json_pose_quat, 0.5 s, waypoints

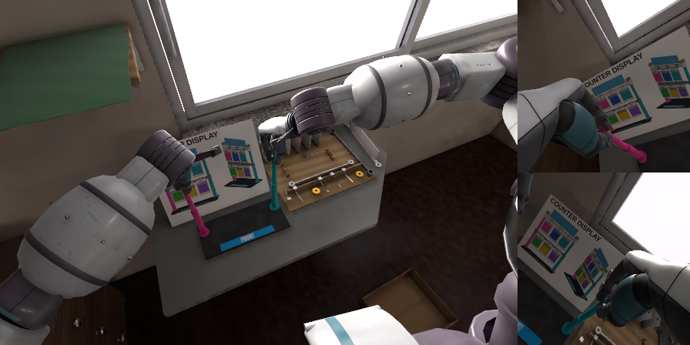R 651 152 292, -1 0 -100, 93 37 -1, 3, tips 19 46 153, 31 71 154, 6 68 154. L 609 424 292, -1 1 -100, -93 -36 1, 4, tips 23 -44 153, 30 -67 155, 5 -68 154. Base. Camera 132 279 865, 63 -9 -77, -21 -98 -5
{"right": {"position": [0.651, 0.152, 0.292], "rotation": [0.004, -0.562, -0.827, 0.005], "gripper": 0.003, "thumb": [0.019, 0.046, 0.153], "index": [0.031, 0.071, 0.154], "middle": [0.006, 0.068, 0.154]}, "left": {"position": [0.609, 0.424, 0.292], "rotation": [0.002, -0.824, 0.566, 0.008], "gripper": 0.004, "thumb": [0.023, -0.044, 0.153], "index": [0.030, -0.067, 0.155], "middle": [0.005, -0.068, 0.154]}, "base": [0.000, 0.000, 0.000]}

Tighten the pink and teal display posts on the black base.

{"right": {"position": [0.654, 0.155, 0.292], "rotation": [-0.004, -0.877, -0.480, 0.007], "gripper": 0.000, "thumb": [0.025, 0.061, 0.148], "index": [0.030, 0.062, 0.151], "middle": [0.006, 0.064, 0.152]}, "left": {"position": [0.608, 0.428, 0.292], "rotation": [-0.003, -0.539, 0.843, 0.000], "gripper": 0.000, "thumb": [0.023, -0.058, 0.148], "index": [0.029, -0.057, 0.151], "middle": [0.006, -0.065, 0.152]}, "base": [0.001, 0.000, 0.000]}
